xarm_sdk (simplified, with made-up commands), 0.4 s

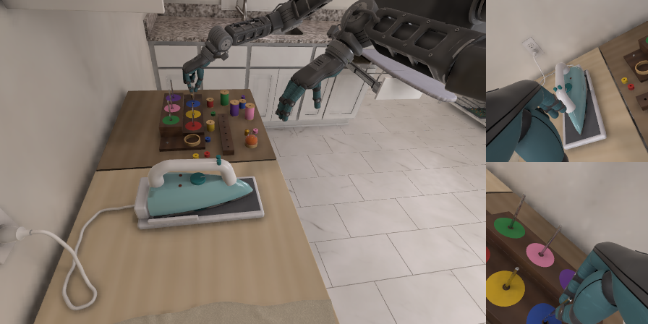R 547 -439 98, 10 -1 -99, 99 -9 10, 0, tips 15 37 124, 16 54 126, 7 44 70, -10 40 62. L 395 60 255, 0 0 -100, -100 0 0, 96, tips 15 12 123, 21 -106 124, 4 -106 125, -13 -107 122. Base. Camera 778 494 567, -34 -65 -68, -91 42 6
right.set_servo_cartesian([546.6, -439.0, 97.6, 174.2, -0.1, 84.9])
right.set_gripper_position(0)
right.move_thumb(14.8, 37.0, 124.4)
right.move_index(16.2, 53.7, 125.8)
right.move_middle(6.6, 43.7, 69.7)
right.move_ring(-10.0, 40.5, 62.2)
left.set_servo_cartesian([395.2, 60.1, 254.5, -179.8, -0.3, -90.3])
left.set_gripper_position(850)
left.move_thumb(15.0, 12.0, 123.1)
left.move_index(21.0, -105.7, 124.2)
left.move_middle(4.0, -106.2, 125.3)
left.move_ring(-12.5, -106.9, 121.6)
base.move(0.0, 0.0, 0.0)

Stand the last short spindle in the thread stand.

right.set_servo_cartesian([549.4, -445.7, 93.4, 174.1, 0.0, 84.8])
right.move_thumb(15.2, 41.5, 123.3)
right.move_index(16.3, 49.1, 124.3)
right.move_middle(6.6, 43.7, 69.5)
right.move_ring(-10.0, 40.4, 62.8)
left.set_servo_cartesian([395.1, 60.2, 254.5, -179.8, -0.3, -90.3])
base.move(0.0, -0.1, 0.0)
